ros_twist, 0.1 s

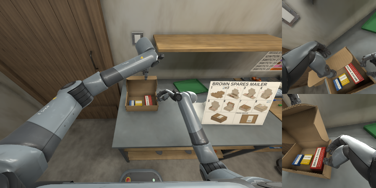R 594 -137 883, 0 76 -65, 99 -10 -13, 23, tips 20 28 123, 25 68 124, 6 68 124, -13 41 64. L 664 -37 1047, -14 0 -99, -99 -1 14, 60, tips 16 -7 124, 27 -84 124, 6 -84 124, -13 -40 66. Base. Head -1 47. Camera 125 0 1426, 69 -1 -73, -1 -100 0

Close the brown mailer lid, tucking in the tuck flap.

right_twist: {linear: {x: 0.000, y: 0.000, z: 0.000}, angular: {x: 0.00, y: 0.00, z: 0.00}}
right_gripper: {position: 0.028}
right_thumb: {thumb_x: 0.000, thumb_y: 0.000, thumb_z: 0.000}
right_index: {index_x: 0.000, index_y: 0.000, index_z: 0.000}
right_middle: {middle_x: 0.000, middle_y: 0.011, middle_z: 0.007}
right_ring: {ring_x: 0.000, ring_y: 0.000, ring_z: 0.000}
left_twist: {linear: {x: -0.115, y: -0.004, z: -0.073}, angular: {x: 0.12, y: 0.21, z: -0.01}}
left_gripper: {position: 0.057}
left_thumb: {thumb_x: 0.002, thumb_y: -0.010, thumb_z: -0.001}
left_index: {index_x: 0.000, index_y: 0.000, index_z: 0.000}
left_middle: {middle_x: 0.000, middle_y: 0.000, middle_z: 0.000}
left_ring: {ring_x: 0.000, ring_y: 0.000, ring_z: 0.000}
cmd_vel: {linear: {x: 0.000, y: 0.000}, angular: {z: 0.00}}
head: {pan: 0.00, tilt: 0.00}
